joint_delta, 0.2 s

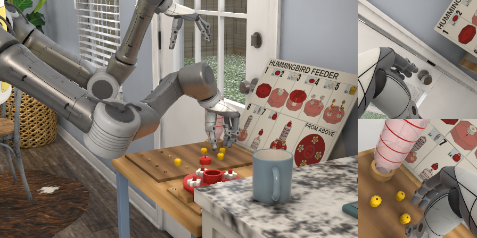R joints 47 36 -48 98 41 -68 32, 710 -113 57, -1 0 -100, 88 47 -1, 36, tips 14 25 134, 26 77 136, 7 77 135, -11 44 71. L joints 54 1 -1 105 -16 -111 -1, 699 213 312, 18 26 -95, -98 3 -18, 104, tips 9 10 133, 25 -112 135, 6 -113 135, -11 -113 131. Torso joints 726. Base. Camera 280 -1519 508, 21 95 -25, 98 -22 -1

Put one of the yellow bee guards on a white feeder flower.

R494495496491494516491501t500499500i500500500m500499500r500500499 B500500500
